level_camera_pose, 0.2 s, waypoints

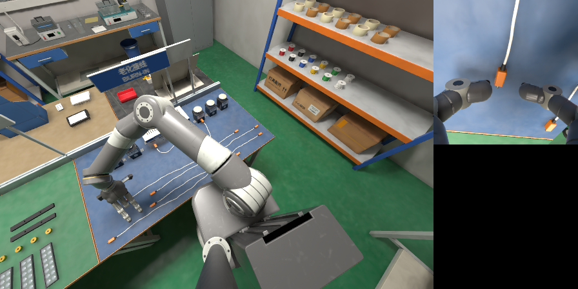R -518 853 143, -8 98 -17, 74 -5 -67, 31, tips 0 -28 158, 30 123 158, 0 26 160, -30 124 157. Base. Camera 1697, 0 86 50, 100 0 0
R370713286492598483574495433031t500500500i500500500m500500500r500500500 B500500500

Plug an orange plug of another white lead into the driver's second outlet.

R370718286492598483575495434024t500504499i500497502m500496499r500494505
